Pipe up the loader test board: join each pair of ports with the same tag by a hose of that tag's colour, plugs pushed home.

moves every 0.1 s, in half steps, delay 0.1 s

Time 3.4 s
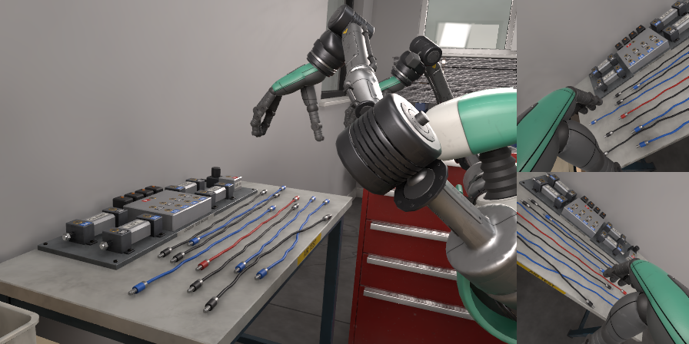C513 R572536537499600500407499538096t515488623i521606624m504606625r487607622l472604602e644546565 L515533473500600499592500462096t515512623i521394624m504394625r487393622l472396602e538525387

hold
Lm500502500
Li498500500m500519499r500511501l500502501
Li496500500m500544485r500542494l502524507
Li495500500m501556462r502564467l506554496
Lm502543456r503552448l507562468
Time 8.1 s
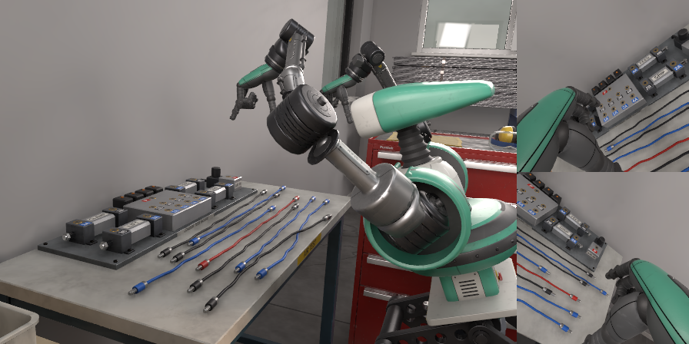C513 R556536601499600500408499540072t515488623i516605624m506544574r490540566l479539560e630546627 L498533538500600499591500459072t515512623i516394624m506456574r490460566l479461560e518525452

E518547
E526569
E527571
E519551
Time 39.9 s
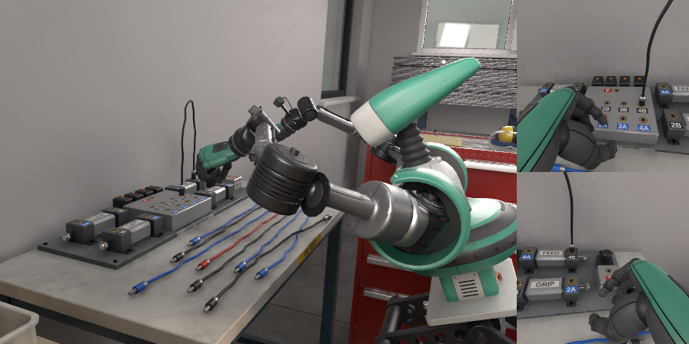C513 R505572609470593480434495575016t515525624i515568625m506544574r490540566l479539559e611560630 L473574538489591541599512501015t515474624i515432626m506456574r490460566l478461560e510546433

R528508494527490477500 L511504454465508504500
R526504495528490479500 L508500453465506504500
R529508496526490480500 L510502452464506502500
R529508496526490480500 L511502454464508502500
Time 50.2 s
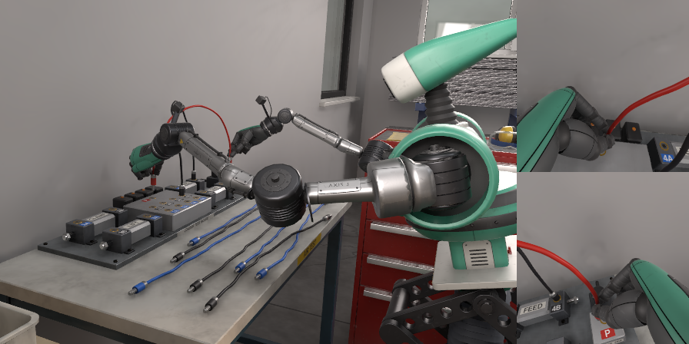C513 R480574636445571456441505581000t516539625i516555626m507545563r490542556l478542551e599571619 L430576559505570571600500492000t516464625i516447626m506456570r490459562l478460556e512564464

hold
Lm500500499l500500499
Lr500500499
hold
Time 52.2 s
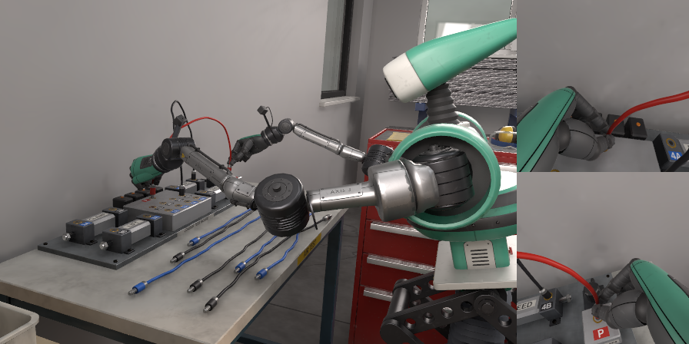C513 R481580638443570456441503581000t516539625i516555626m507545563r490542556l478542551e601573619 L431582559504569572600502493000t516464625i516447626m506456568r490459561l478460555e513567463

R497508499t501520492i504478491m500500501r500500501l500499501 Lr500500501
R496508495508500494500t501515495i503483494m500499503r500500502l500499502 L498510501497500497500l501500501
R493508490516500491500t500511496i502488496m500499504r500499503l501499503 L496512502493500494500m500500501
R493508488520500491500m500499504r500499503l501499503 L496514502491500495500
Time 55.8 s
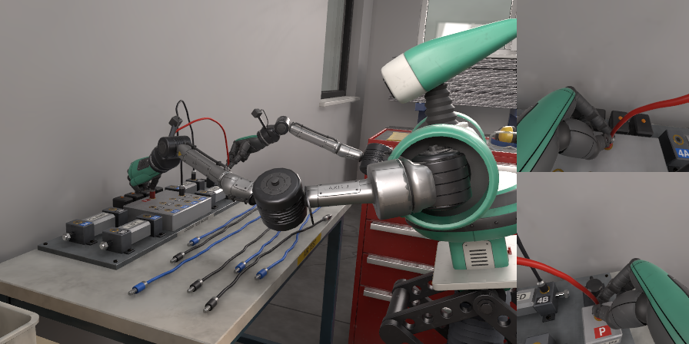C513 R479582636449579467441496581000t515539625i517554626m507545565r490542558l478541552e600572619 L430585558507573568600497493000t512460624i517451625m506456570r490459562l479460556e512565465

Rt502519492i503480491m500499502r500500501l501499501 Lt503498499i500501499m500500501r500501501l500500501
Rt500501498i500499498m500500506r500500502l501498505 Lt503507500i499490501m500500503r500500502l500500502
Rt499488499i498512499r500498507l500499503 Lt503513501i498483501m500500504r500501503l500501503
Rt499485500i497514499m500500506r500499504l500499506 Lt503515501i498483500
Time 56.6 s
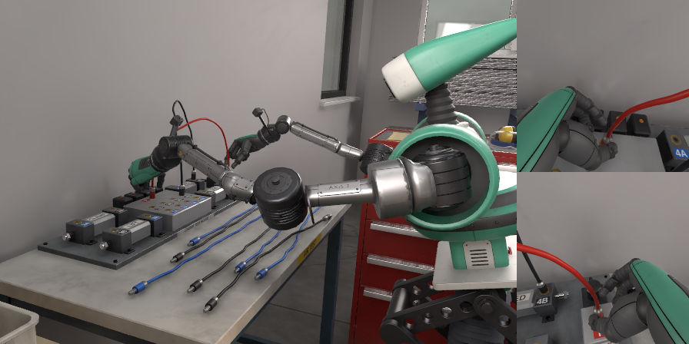C513 R480582636449579467441495581017t515525624i515569625m507544572r490541564l479539559e600572619 L430585559507573568600498493016t516476624i515432625m506456574r491459566l479461560e512565466

R505496502r500500502 L501494493
R513490505i500499500 L503488486
R525482507502500499500 L511482476497500499500
R535478505503498497500 L525478467494500501500
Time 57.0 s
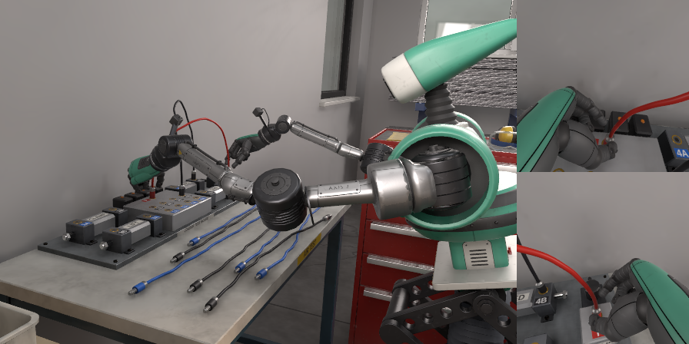C513 R482580637449580468441495581016t515525624i515568625m507544574r490540566l479539559e602571620 L431582556507574567600497493015t516474624i515433625m506456574r491459566l479461560e512565462

R546474500506498493500 L545476459490502502500
R552474495509498490500 L565476453487502501500
R558474488512498488500 L582474452483502501500
R559476481514496487500 L593476453479502502500e506494428
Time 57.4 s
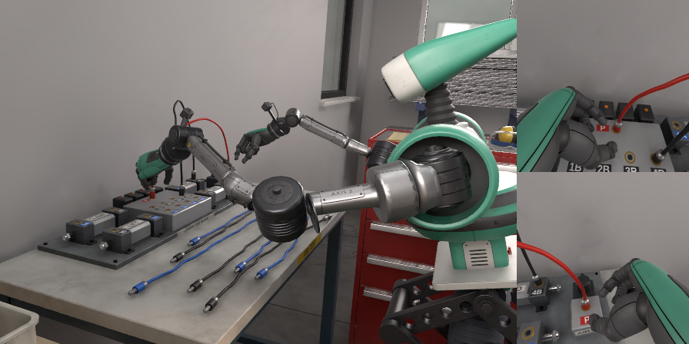C513 R492575637454584471440494580016t515525624i515568625m507544574r490540566l479539559e610569623 L441578547505578562600499493015t516474624i515433625m506456574r491459566l479461560e512567448

R559478475513496486500 L592480452477504503500e506486434
R555482472514496483500 L584484448477504501500
R551488463516496482500 L571488441474504500500
R547494452519496479500 L556494432470504502500
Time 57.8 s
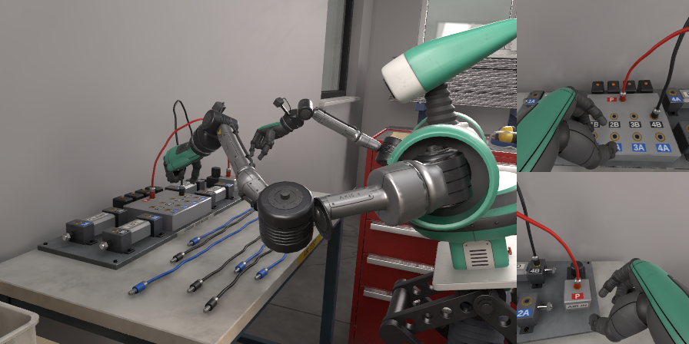C513 R506571630466592481437492577016t515525624i515568625m507544574r490540566l479539559e617565625 L461574533503589546600500492015t516474624i515433625m506456574r491459566l479461560e514564435

R543498442523494477500 L540498426467504503500
R540504435522494475500 L530502422462504503500
R539506433524494474500e482488499 L524504418462504503500
R538508431524494474500 L521504417462504503500
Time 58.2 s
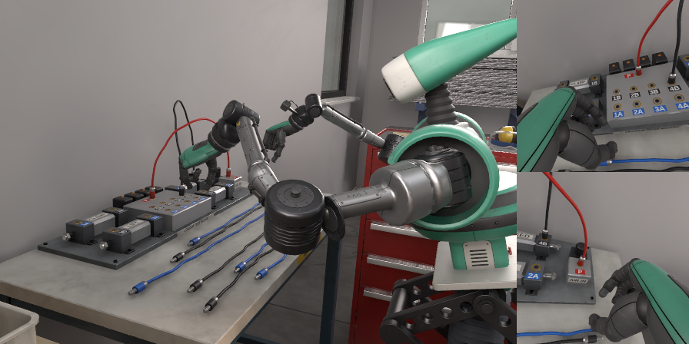C513 R516573617483598497433490573016t515525624i515568625m507544574r490540566l479539559e615563626 L468575516500598522599502489015t516474624i515433625m506456574r491459566l479461560e516560426

R537506430524494474500 L522504419462504503500
R537508430524494474500 L524506418462504503500
R538510431524494474500e457490490 L522506419462504503500
R540510431524494474500e455474491 L522506419463504505500e519480463
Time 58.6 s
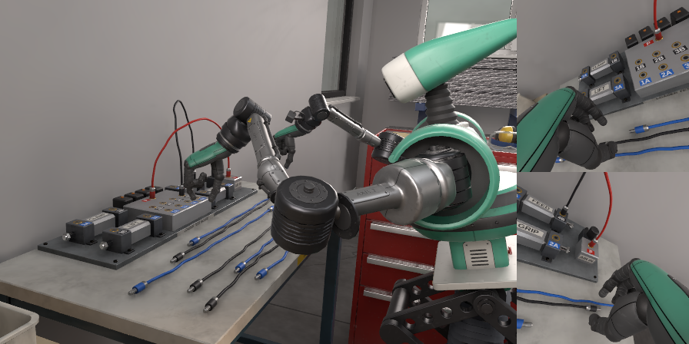C513 R525575603501599515428490569016t515525624i515568625m507544574r490540566l479539559e608562624 L472576497497600494599502486015t516474624i515433625m506456574r491459566l479461560e520557417

R537510430524494474500e458444494 L522508421463504505500e521482463
R534512433522494475500e462404492 L521508423465502504500e524488464
R537516434522494475500e462382484 L521514423465502504500
R541522432522496475500e453382468 L524522420465504504500
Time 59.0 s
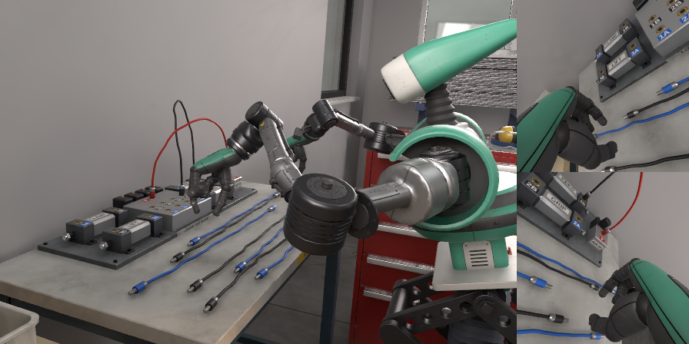C513 R533577589517593532423492564016t515525624i515568625m507544574r490540566l479539559e599544622 L476578479492595468599503483015t516474624i515433625m506456574r491459566l479461560e525554409

R542528432524496474500e445390454 L525528417463504505500
R543532433524494474500 L525534417462502503500
R543534433524494474500e432422423 L525534417463502505500
R543536433524496474500e427430407 L525538417465502504500
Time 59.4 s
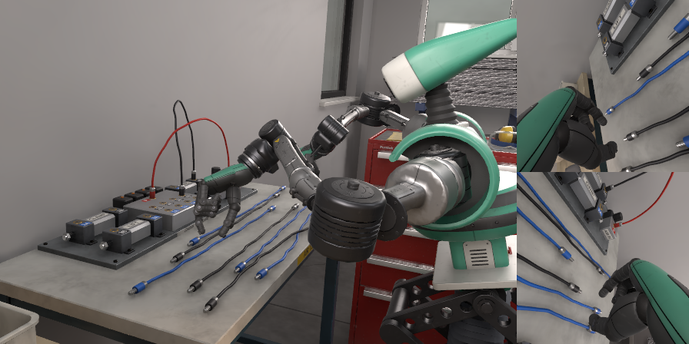C513 R543584575532581549420495560016t515525624i515568625m507544574r490540566l479539559e585524609 L481585459487582444598502480015t516474624i515433625m506456574r491459566l479461560e534553399

R537536440523496477500e432450403 L520540426467502503500
R531542450519496479500e442468410 L516542441469502505500
R520544465514496483500e455478421 L511544460476502504500
R510542478510498487500e466490436 L505542476483502501500
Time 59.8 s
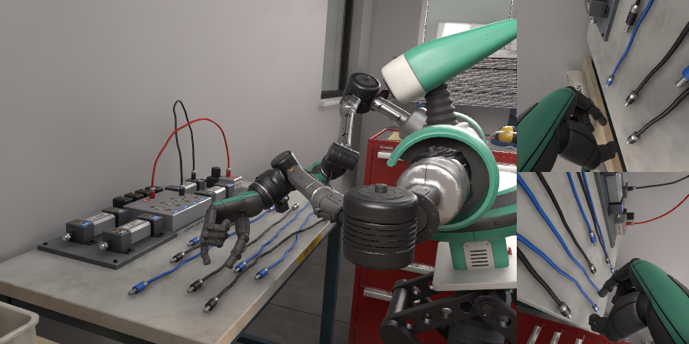C513 R550592564542566562418499557016t515525624i515568625m507544574r490540566l479539559e572516589 L485593445483567428598501478015t516474624i515433625m506456574r491459566l479461560e541553393

R502534490506500493500e479494457 L502534488489502500500
R499522498503500497500e490492472 L499522498
R498512501 L499512503498500501500
hold
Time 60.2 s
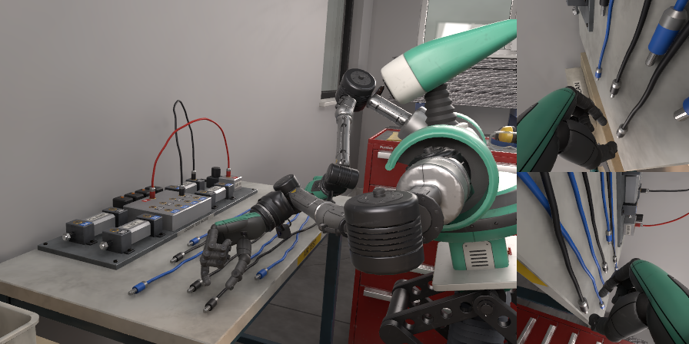C513 R550597563544562564418500557016t515525624i515568625m507544574r490540566l479539559e569515582 L485598444483563425597500477015t516474624i515433625m506456574r491459566l479461560e541554394

hold
hold
R500512500t500504500i500496500 L497510499t500496500i500503500
R498524501t500505500i500495500 L495524498t500495500i500504500
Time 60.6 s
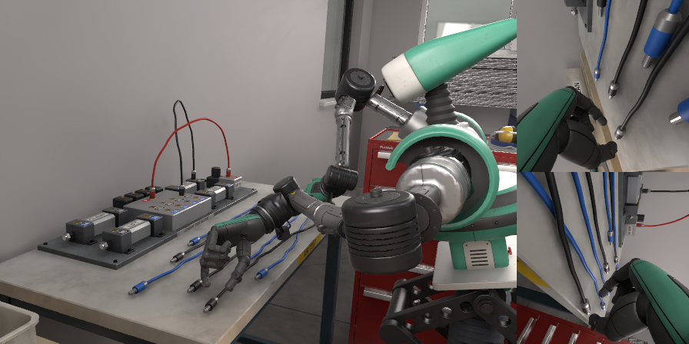C513 R550599563544563564418500557015t515526624i515567625m507544574r490540566l479539559e568515582 L484599444483563424597500478014t516474624i515433625m506456574r491459566l479461560e541554394

R498528501i500495500 L497530499t499495500
R499528498t500504500i500495500 L498528501t499496500i500504500
R499522498t500504500i500495500 L500520500t499496500i500504500
R500512500t500504500i501495500 L500512500t500496500i500504500
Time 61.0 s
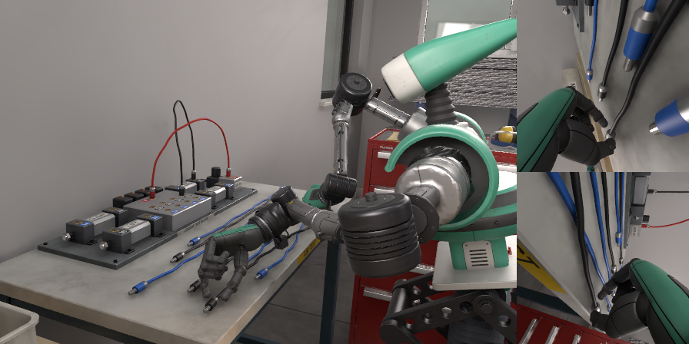C513 R549604563544563564418500557006t515532624i515561626m507544574r490540566l479539559e566519581 L484605444483563424597500478006t515468624i515438625m506456574r491459566l479461560e540556394

R503508501t500504500i501495500 L500506500t500495500i500505500
Rt500504500i501494500 Lt501495500i501505500
Rt500504500i501493500 Lt501495500i501506500
Rt500501500i501491499 Lt500495500i501507500
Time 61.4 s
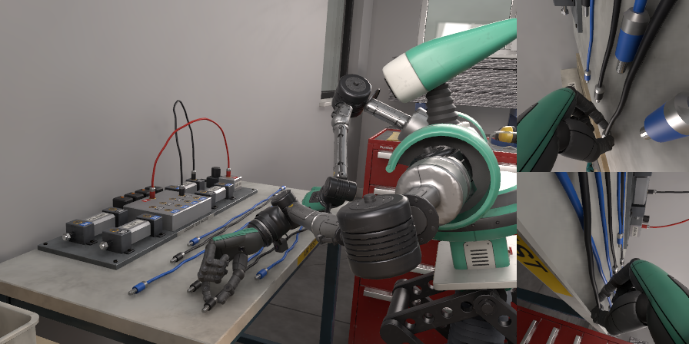C513 R549604563544563565418499557002t515535625i515560627m507544574r490540566l479539559e566519580 L484605444482563424597501477001t515464625i515439626m506456574r491459566l479461560e540556395

Rt500505498i501491497 L501508497t501498500i501504499
R503508501t501516494i503481492m500499498r500500498l500501498 L501506497t501490497i502512496m500500499r500500499l500500499
R503502501495500498500t503526489i506472486m500500497r500500497l501500497 L501502497501500497500t501489497i502513496m500500498r500500498l500500498
R503494501494502501500t503526488i506468484 L500492500505498496500m500500497
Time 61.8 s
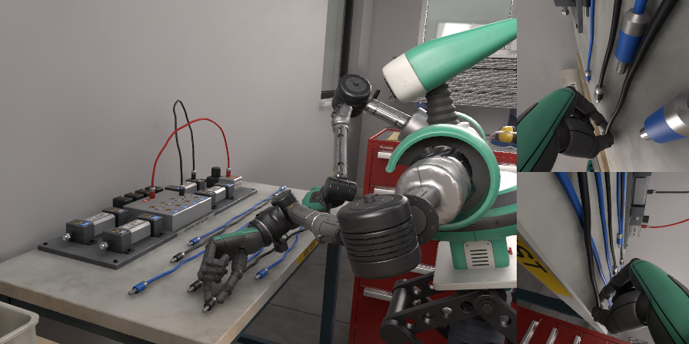C513 R549604564544563564418499557000t516540623i516556626m507544572r490540564l479539558e566519581 L483605444482563425597501477000t515460625i516441626m506456573r491459565l478461559e540556394

R496480502491506504500t503524490i506471486m500500497r500500497l501501497 L496478502509496496500m500500497r499500498l501499498
R489462505486508508500t502521491i505474488m500500497r500500497l501501498 L488462503514492498500
R482452508484512513500t501514495i503481492m500500497l500500498 L480450504521488498500m500500498r500500498l500499498
R474450511481516517500t501510496i503484494m500500497r500500497l500500498e542458528 L471446508525484498500m500500498
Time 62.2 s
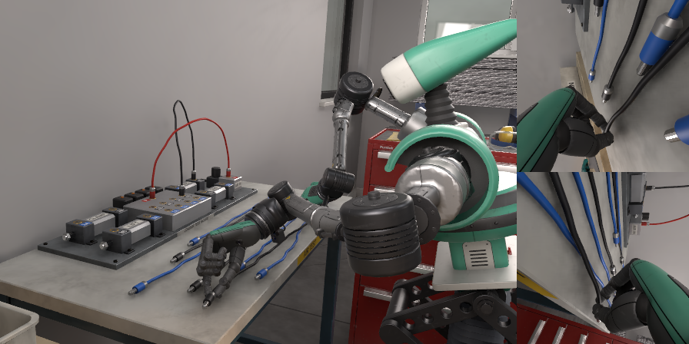C513 R547599564543570557420500560000t516540623i516556626m507544569r490540561l479540555e571515587 L482600445487569429598500482000t515460625i516443626m506456571r490459563l479460557e541554394

R467450514479518518500m500500497l500500498e548448521 L463446510529482496500m500500498r500499498l500500498
R463450516477518518500m500500497r500501497l500501498e547464528 L458448509530482498500
R461454515476518521500m500500497l500501498e542482536 L457452512530482500500m500500499
R461458515477518523500m500500497r500501498 L455458513532482499500
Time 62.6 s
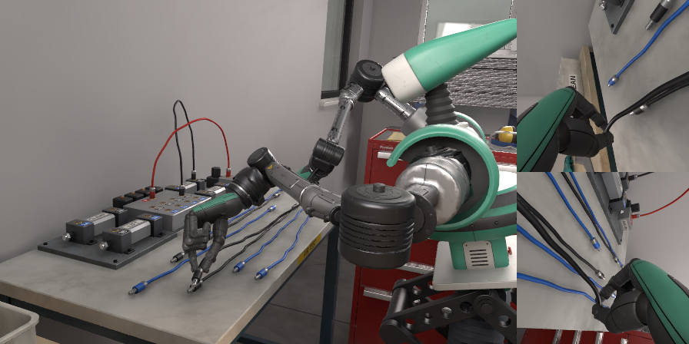C513 R539588566537585537430500572000t516539623i517555626m507544565r490541558l478541552e581507593 L473588448498585447600501497000t515460625i516443626m507456569r490459561l478460555e538552396

R457464516478516525500m500501498r500501498l500501499 L452462514533482501500
R454470515480514524500l500501499 L449468513532484504500
R452474516481514526500r500501499 L449472513532486504500
R452476516479512527500r500502499e522514532 L447474514535488505500
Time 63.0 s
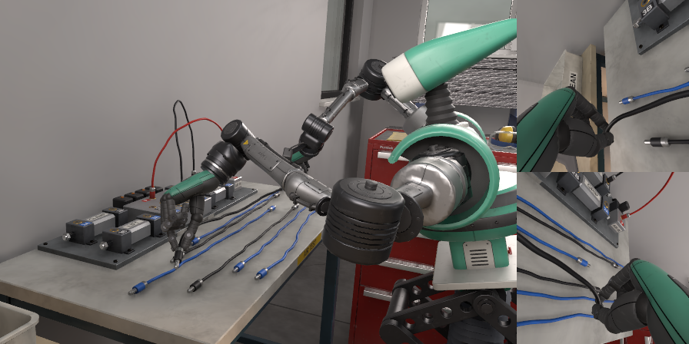C513 R528581569524595519439500579000t517539623i517555626m507545563r490542556l478542551e587508600 L462582452503595470600500509000t515461625i516443626m507456568r490459561l478460555e534552399

R448476516479512527500e520516531 L446474517535488505500
R444476516479512527500 L445476519533488505500r500500499
R435476517478510529500 L440476523535488505500
R428480516478508529500t500511497 L438478527535490505500e479500522
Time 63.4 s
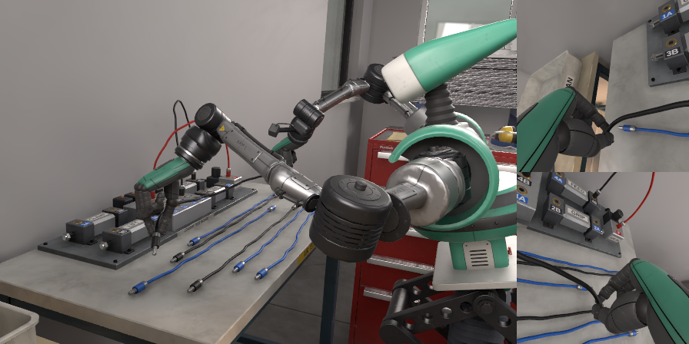C513 R517577572507600504445501584000t517539623i517555626m507545563r490543556l478542551e590511606 L452577457502600492598499517000t516461625i516443626m507456568r490459561l478460555e530553403

R421480514477508527500t500512496i502483494 L435478530535492505500e478498525
R415480510479508527500t500515495i502481492 L432478534533492505500r500500501
R415482500481506526500t501518493i504478490 L438482544531494506500m500500501l500500501
R415484484482502523500t502521491i505475488e470514485 L446486556528494505500
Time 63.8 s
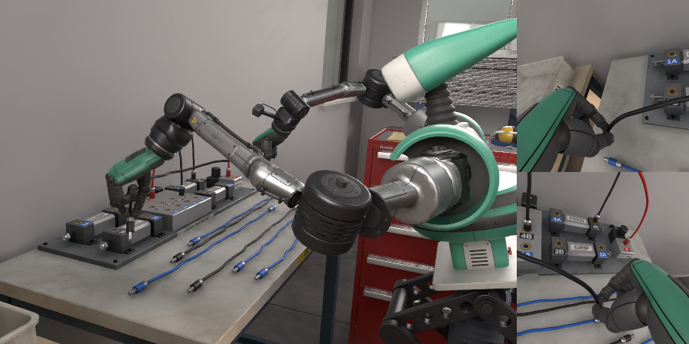C513 R499572574487598488450504586000t516539624i516555626m507545563r490544556l478542551e588515606 L437572465500598518597496523000t516461625i516443626m507456568r490459561l478460555e523553411

R417488464484500518500t502523490i505473487e460510472 L457490571523496503500
R418490450485498515500t502525488i506470485e451512462 L466492582520498502500m500500501r500500501
R417492440487496514500e450512454 L472496591517498504500
R420494434488496514500 L473498594516498502500
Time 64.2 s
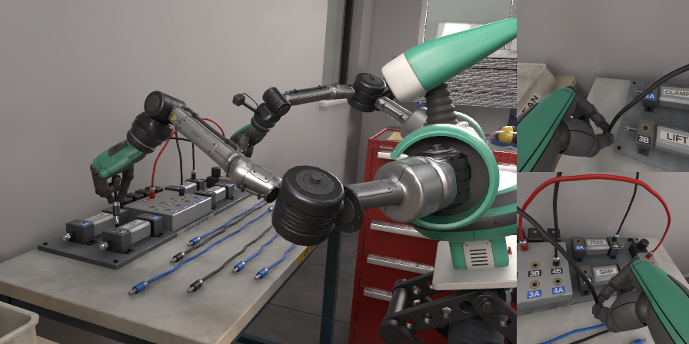C513 R480569566475594476449508585000t516540623i516554626m507545563r490544556l478542551e578518599 L428570482498594535597493525000t515461625i516443626m507456569r490459562l478460556e516554423

R419494433488496512500 L474496596515498500500
R418494431488494512500t502522490i505474487 L476494595516498502500m500500499r500500499l501500500
R421496432488494512500t501517494i504479491r499499501 L476496595514498503500
R421496434490496513500t500511496i503484494m500499502r500499502l501499501e455526426 L474498592515498504500e484490570
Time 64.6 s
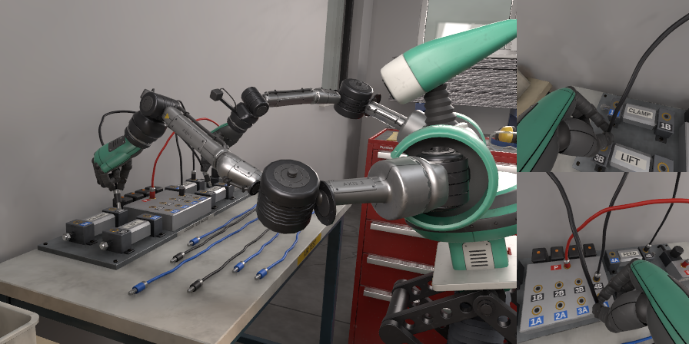C513 R460568550468588465444512582000t516540623i516555626m507545563r490543556l478542551e566524586 L422570506497589546596490525000t515461625i516443626m507456569r490459561l479460556e511554439

R423500442492496517500m500499503r500499503l501499502 L473504588516498506500
R426508449495496519500t500512495i503483493l501499502e463546433 L472510577516500511500
R434520463498498520500t500514495i502481493e472562449 L471522565515500515500m500500501
R444528476499500522500t500515495i502480492l500500501e477560462 L470528552515498515500r500500501
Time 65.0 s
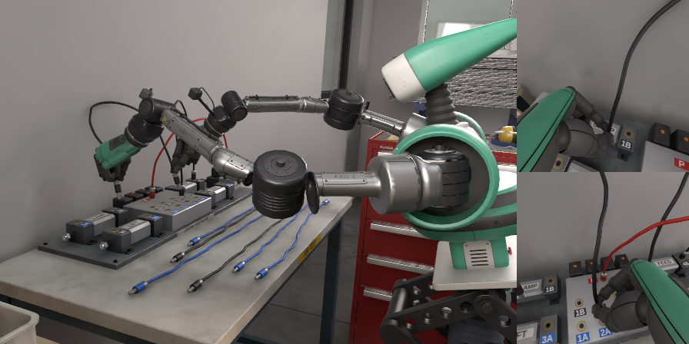C513 R445568541459583461441509580000t516540624i516555626m507544566r490542558l479541553e558534571 L417571522493583555597493524000t515461625i516443626m507456569r490459561l479460556e510555451

R457528486500500520500t501516494i504480491e486548471 L475526537513498514500
R472526490502500514500t500518493i503478490e491538478 L483526522507500512500
R484520494t498520492i499477489e496526485 L491520510503500507500
R492514497502500504500t500520492i503475489m500500499r500500499l500500499 L495514504503500503500
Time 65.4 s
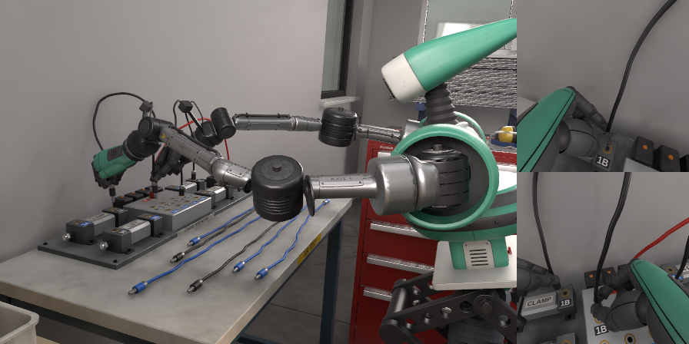C513 R436574539450578462441502581000t517540624i517555626m507544566r490542559l478541553e555542566 L412577530485578561597499524000t515461625i516443626m507456570r490459562l479460556e510558455

Rt500515494i502480492m500501498r500500498l500501498 L498506501m500500499r500500499
R502502499t501512496i503484494
Rt499512496m500501498r500501498 Ll500500499
Lm500500499r500500499
